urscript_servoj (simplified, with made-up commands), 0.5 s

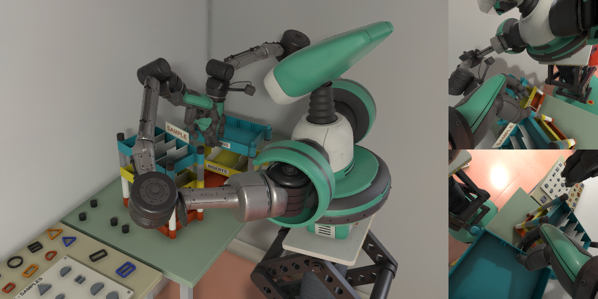R joints 121 39 -94 117 111 -78 -12, 370 -54 241, 2 -42 -91, 2 91 -42, 8, tips 15 34 124, 23 56 125, 6 57 125, -10 43 56, -22 42 51. L joints 102 49 -63 108 139 -94 -56, 342 91 349, -3 -9 -100, 61 79 -9, 24, tips 15 -28 124, 24 -66 125, 6 -66 125, -10 -40 66, -21 -40 59. Torso joints 221. Base. Camera -197 1023 978, 38 -75 -53, -88 -47 3
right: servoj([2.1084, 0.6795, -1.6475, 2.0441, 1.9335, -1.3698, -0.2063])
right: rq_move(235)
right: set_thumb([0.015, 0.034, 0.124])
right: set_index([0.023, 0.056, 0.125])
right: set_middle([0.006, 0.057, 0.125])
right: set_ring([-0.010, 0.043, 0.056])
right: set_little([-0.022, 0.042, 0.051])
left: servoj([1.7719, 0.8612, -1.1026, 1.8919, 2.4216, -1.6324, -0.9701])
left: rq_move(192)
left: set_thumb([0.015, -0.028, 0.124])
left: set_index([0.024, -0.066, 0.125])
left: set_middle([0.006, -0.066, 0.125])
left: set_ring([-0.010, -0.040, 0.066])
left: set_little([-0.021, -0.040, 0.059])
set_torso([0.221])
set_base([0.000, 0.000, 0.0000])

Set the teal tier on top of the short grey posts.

right: servoj([2.1109, 0.6787, -1.6603, 2.0475, 1.9294, -1.3634, -0.2065])
right: rq_move(255)
right: set_thumb([0.014, 0.033, 0.124])
right: set_index([0.022, 0.055, 0.125])
right: set_middle([0.006, 0.055, 0.124])
right: set_little([-0.021, 0.042, 0.051])
left: set_little([-0.022, -0.040, 0.059])
set_base([0.000, 0.000, 0.0001])
